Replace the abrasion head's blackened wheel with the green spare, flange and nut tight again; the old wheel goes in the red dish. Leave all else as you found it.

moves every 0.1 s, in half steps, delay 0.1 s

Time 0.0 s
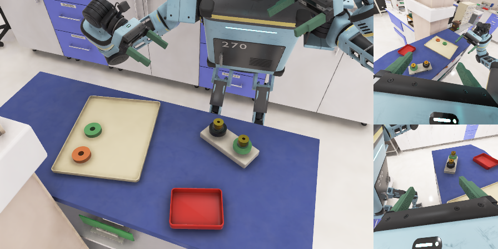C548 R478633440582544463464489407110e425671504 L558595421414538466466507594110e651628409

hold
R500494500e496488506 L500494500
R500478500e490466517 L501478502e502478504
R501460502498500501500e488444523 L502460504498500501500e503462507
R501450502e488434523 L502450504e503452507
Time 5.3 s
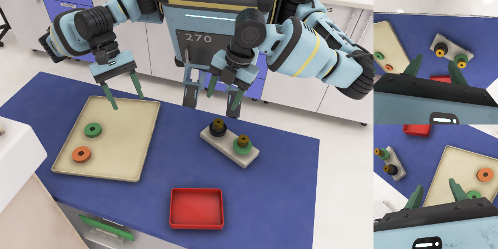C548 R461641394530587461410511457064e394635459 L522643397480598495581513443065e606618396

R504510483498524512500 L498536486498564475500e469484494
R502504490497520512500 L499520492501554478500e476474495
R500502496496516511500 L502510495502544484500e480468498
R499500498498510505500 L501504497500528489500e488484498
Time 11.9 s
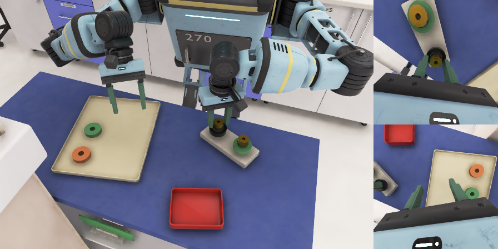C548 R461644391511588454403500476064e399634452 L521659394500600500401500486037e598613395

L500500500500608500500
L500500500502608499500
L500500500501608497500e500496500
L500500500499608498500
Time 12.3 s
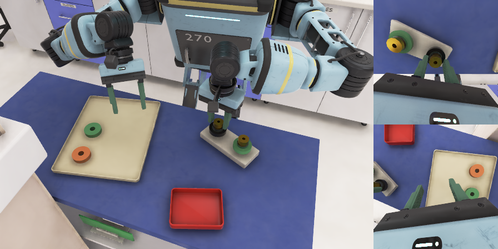C548 R461644391511588454403500476064e399634451 L521659394500600500421500562037e598615395

R500500500 L500500500500608500500
L500500500500608500500
L500500500500608500500
L500500500502608499500
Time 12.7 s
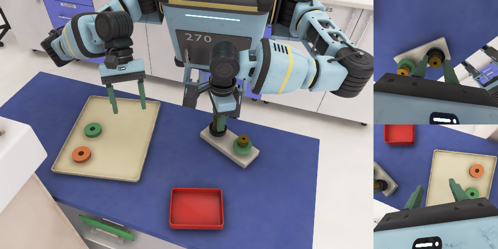C548 R461644391511588454403500476064e399634452 L521659394500600500500500600037e598615395

L500500500502608499500
L500500500500608500500
L500500500500608500500
L500500500500606500500
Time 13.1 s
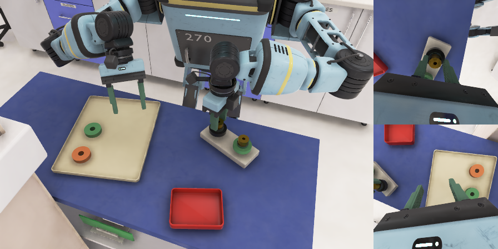C548 R461644391511588454403500476064e399634452 L521659395500600500565500576037e598616395

L500500500500606500500
L500500500499606498500e502494499
L500500500499608498500
L500500500500608500500
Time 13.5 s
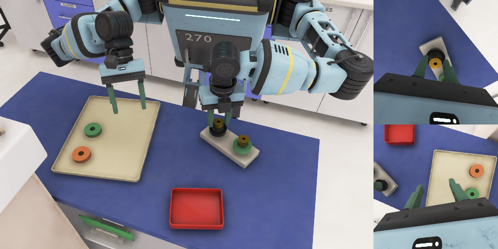C548 R461644391511588454403500476064e399634451 L521659394500600500600500496037e598615395

L500500500502608499500
L499500498502608499500
L499500498500600500500
L500500500500562500500
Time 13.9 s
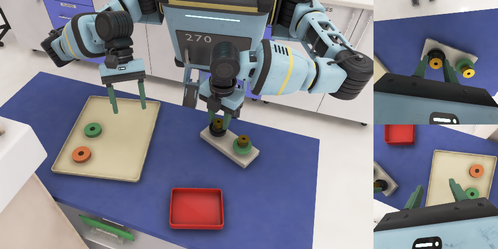C548 R461644391511588454403500476064e399634451 L521659394500600501567500425037e598616395

L501500502499524498500
hold
L500500500
L500500500500498500493
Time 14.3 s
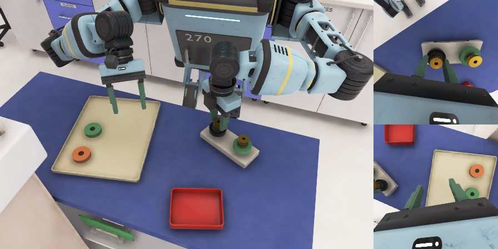C548 R461644391511588454403500476064e399634451 L521659394500600500551500414037e598616395

hold
L500500500
L500500500500500500493
hold
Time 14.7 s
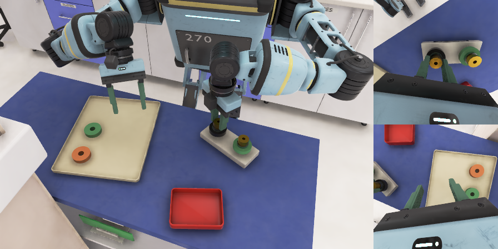C548 R461644390511588454403500476064e399634451 L521659394500600500552500414030e598616395

hold
L499500503500494500500
L499500503501456502493
L499500503501416502504
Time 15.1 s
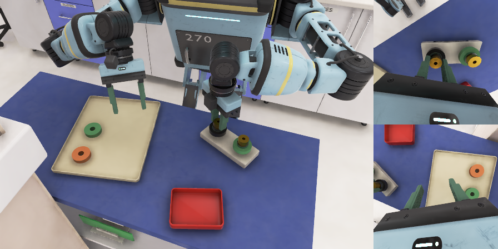C548 R461644390511588454403500476064e399634451 L522659394500600500556500417029e598617395

L499500503500396500500e500494500
L498500501500392500500
L498500501501392502500
L500500500499392503500
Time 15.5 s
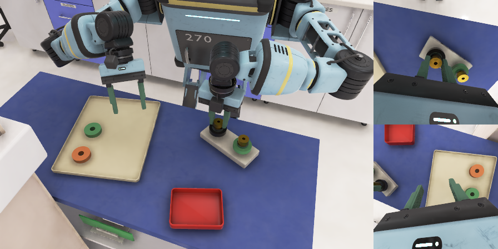C548 R461644390511588454403500476064e399634451 L521659394500600500595500470029e598616395

L500500500498392501500
L500500500500392500500e500492500
L500500500501392502500
L501500502501392502500
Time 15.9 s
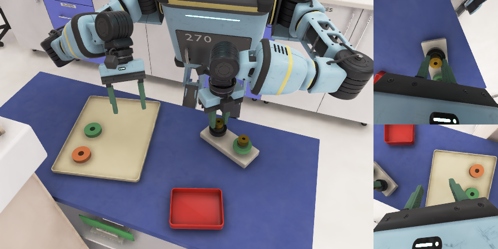C548 R461644391511588454403500476064e399634451 L521659394500600500588500548028e598615395

L501500502500392500500
L501500502500392500500
L503500501500392500500e504492500
L503500501500392500500
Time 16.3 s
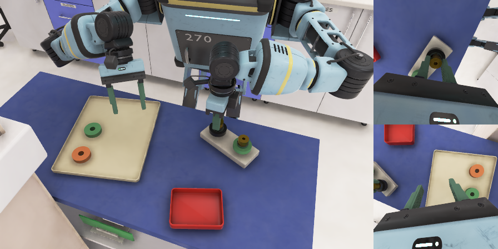C548 R461644390511588454403500476064e399634451 L521659394500600500526500597028e598615395

L501500502500392500500
L501498502500392500504
L501498502500394500500
L502498504500394500500
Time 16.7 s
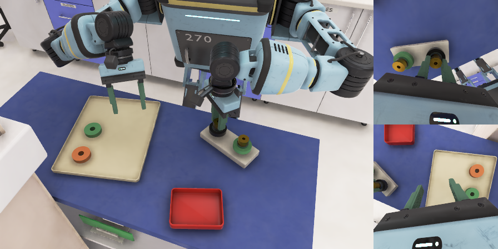C548 R461644390511588454403500476064e399634451 L521659394500600500440500580027e598614395

L502498504500392500500e504492500
L502498504500392500500
L502498504500392500500
L502498504500394500500
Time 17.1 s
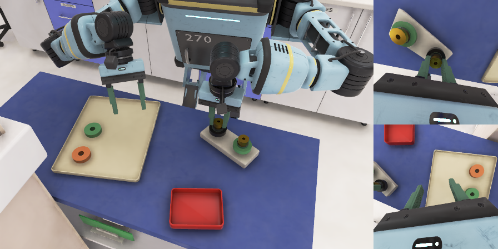C548 R461644390511588454403500476064e399634451 L521659394500600500402500522027e599613395

L500498504500392500500
L500498504498392501500e498488501
L499498503498392501500
L499498503501400502500
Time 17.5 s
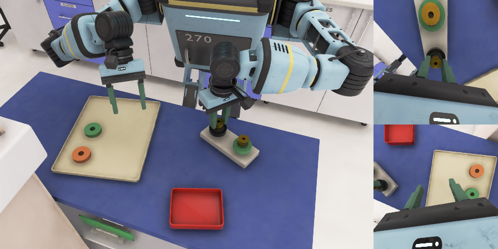C548 R462644390511588454403500476064e399634451 L521659394500600500417500445027e599612395

L499498503501436502500
hold
hold
hold
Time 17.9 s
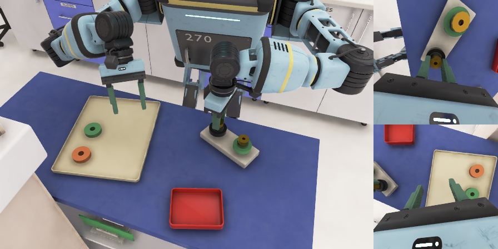C548 R461644390511588454403500476064e399634451 L522659394500600500452500412027e599612395

L499498503500504500514
L499498503500514500510
L499498503501548502500
L500500500500582500500
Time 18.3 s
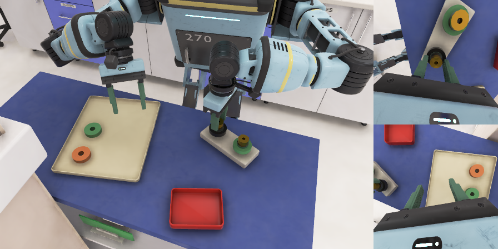C548 R461644391511588454403500476064e399634451 L521659394500600500445500417037e598612395

L502502499500600500500
L500500500500606500500
L500500500500606500500
L500500500500606500500
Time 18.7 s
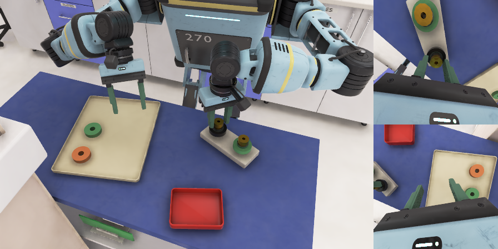C548 R461644391511588454403500476064e399634451 L521659394500600500401500486037e599613395

L500500500500608500500e500498500
L500500500499608498500
L500500500499606498500
L498500501500606500500
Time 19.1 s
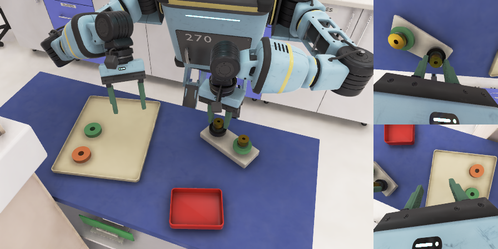C548 R461644391511588454403500476064e399634451 L521659394500600500422500562037e598614395

L500500500500608500500
L500500500500608500500
L500500500502608499500
L500500500501608497500
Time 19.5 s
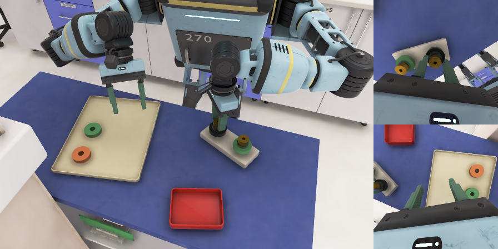C548 R461644391511588454403500476064e399634451 L521659394500600500480500598037e599615395

L500500500499608498500
L500500500500608500500e504496500
L500500500500606500500
L500500500500608500500
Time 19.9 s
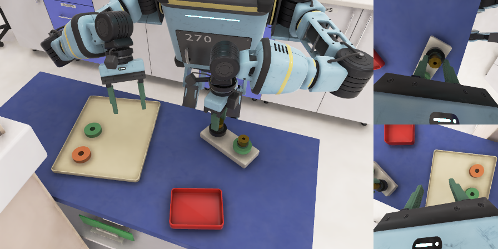C548 R461644391511588454403500476064e399634451 L521659394500600500557500582037e598615395

L500500500502610499500
L500500500502608499500
L500500500500606500500
L500500500500608500500
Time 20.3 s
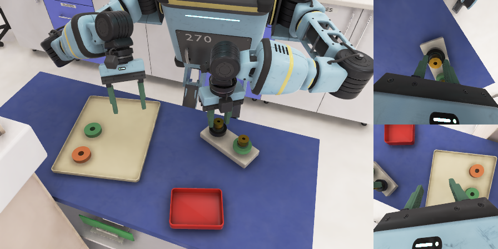C548 R461644391511588454403500476064e399634451 L521659394500600500599500515037e598616395

L500500500499606498500
L500500500499608498500
L500500500500608500500
L500500500500600500500
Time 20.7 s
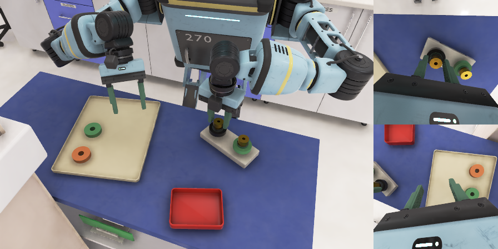C548 R461644391511588454403500476064e399634451 L521659394500600500579500439037e598616395

L500500500500562500500
hold
L500500500500504500500
hold
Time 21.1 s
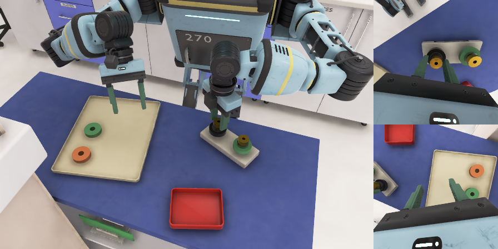C548 R461644391511588454403500476064e399634451 L521659394500600500552500414037e598617395

hold
L500500500500498500493
hold
L500500500500500500493
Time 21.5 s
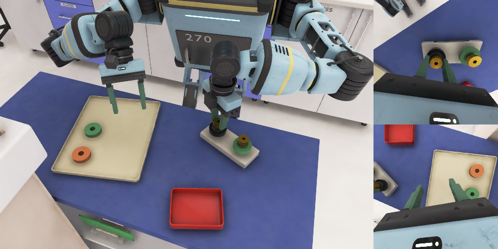C548 R461644390511588454403500476064e399634451 L522659394500600500552500414030e598617395

hold
L498500501500492500500e500492500
L498500501500456500493
L498500501500416500500
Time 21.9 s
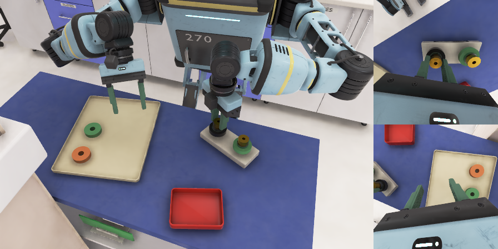C548 R462644390511588454403500476064e399634451 L522659394500600500563500422029e598616395

L498500501500396500500
L498500501500392500500
L498500501501392502500e500494500
L500500500501392502500
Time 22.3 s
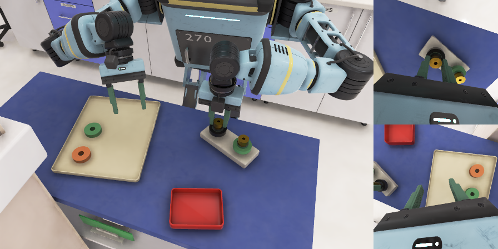C548 R461644391511588454403500476064e399634451 L521659394500600500598500480029e598616395

L500500500500392500500
L500500500498392501500
L500500500498392501500
L500500500499392503500
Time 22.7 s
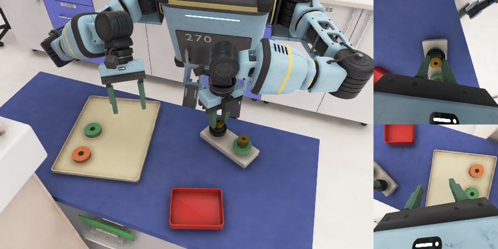C548 R461644391511588454403500476064e399634451 L521659394501600500582500557029e598615395

L500500500499394503500e503494501
L500500500500394500500
L500502500500392500500
L501502502498392501500
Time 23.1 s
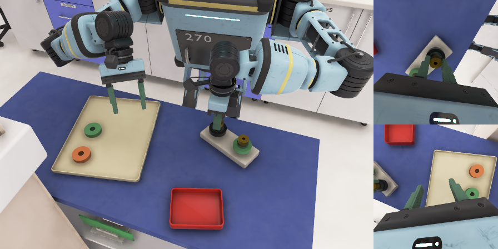C548 R461644391511588454403500476064e399634451 L521659394500600500516500599029e598615395

L501502502500392500500e500494500
L501502502500392500500
L501502502500392500500
L501502502500394500500
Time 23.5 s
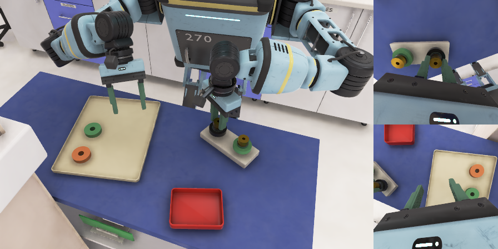C548 R461644390511588454403500476064e399634451 L521659394500600500432500573029e598614395

L501502502500392500500
L501502502500392500500e500492500
L501502502500392500500
L499502503500392500500
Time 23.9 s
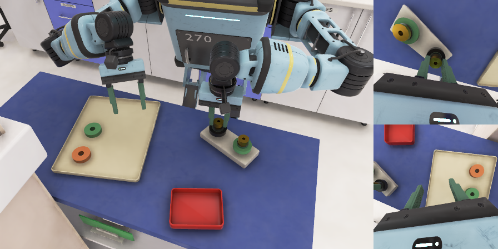C548 R461644390511588454403500476064e399634451 L521659394500600500401500512029e598613395

L499502503501392502500
L499502503499394503500
L499502503500392500500e500492500
L498502501500400500500
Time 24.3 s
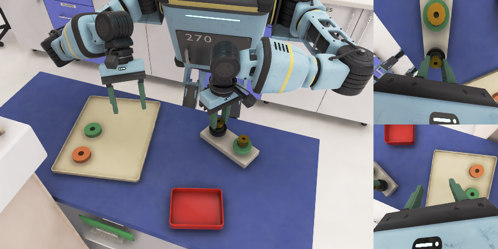C548 R461644390511588454403500476064e399634451 L522659394500600500423500437029e598613395

L498502501500438500500
hold
hold
L498502501501500502500
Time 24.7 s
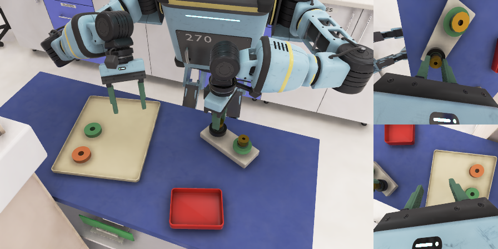C548 R462644391511588454403500476064e399634451 L522659394501600500452500412029e598611395

hold
L500500500500500500500
hold
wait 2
L498500501500504500514
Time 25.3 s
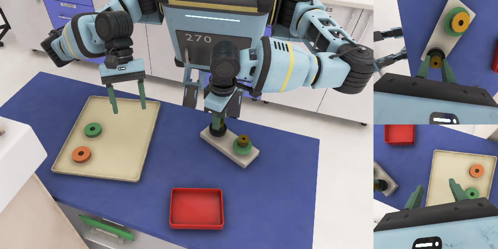C548 R461644391511588454403500476064e399634451 L522659394500600500452500412029e599611395

L498502501500514500508
L498502501500548500500
L500500500500582500500
L500500500500598500500
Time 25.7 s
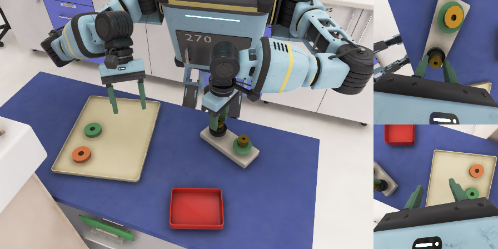C548 R461644391511588454403500476064e399634451 L521659394500600500432500427037e598612395

L500500500500604500500
L500500500500608500500
L500500500500608500500
L500500500500608500500
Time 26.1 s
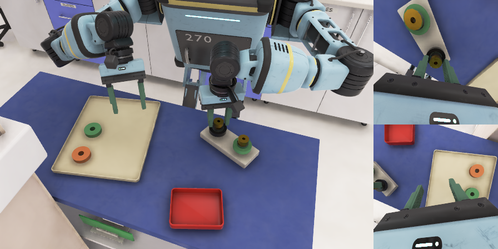C548 R461644391511588454403500476064e399634451 L521659394500600500400500496037e598613395

L500500500500606500500
L500500500499608498500
L500500500499608498500e496496500
L500500500500606500500
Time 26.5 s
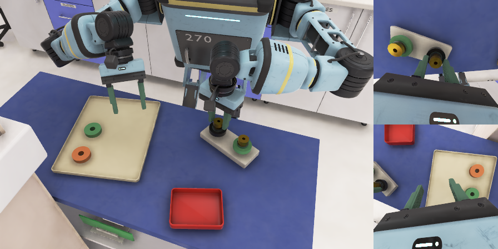C548 R461644391511588454403500476064e399634451 L521659394500600500428500570037e598614395

L500500500502608499500
L500502500502608499500
L500500500500608500500
L500500500500608500500
